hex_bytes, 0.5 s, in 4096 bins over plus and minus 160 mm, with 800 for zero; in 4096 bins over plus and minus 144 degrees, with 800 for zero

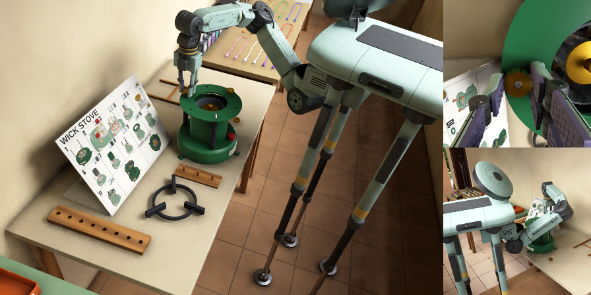R -55 720 1094, 0 100 0, 92 0 -40, 27. Base. Camera 959, 7 67 74, 99 -10 0

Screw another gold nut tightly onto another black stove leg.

800800800801801805A62800800800
